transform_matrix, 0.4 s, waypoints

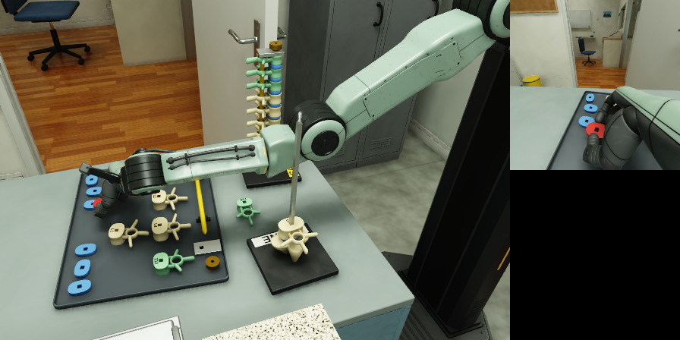R 874 -187 39, 55 -14 -82, -24 -97 0, 12, tips 22 34 129, 23 78 131, 8 53 81, -13 50 73. Base. Camera 766 610 686, -26 -75 -60, -95 32 0
matrix: 0.798 -0.239 0.553 0.874 -0.196 -0.971 -0.137 -0.187 0.570 0.001 -0.822 0.039; gripper: 0.012; thumb: 0.022 0.034 0.129; index: 0.023 0.078 0.131; middle: 0.008 0.053 0.081; ring: -0.013 0.050 0.073
base: 0.000 0.000 0.000

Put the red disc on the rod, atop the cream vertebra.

matrix: 0.798 -0.239 0.553 0.873 -0.196 -0.971 -0.137 -0.188 0.570 0.001 -0.822 0.137; gripper: 0.009; thumb: 0.022 0.035 0.127; index: 0.023 0.075 0.130; ring: -0.013 0.049 0.072
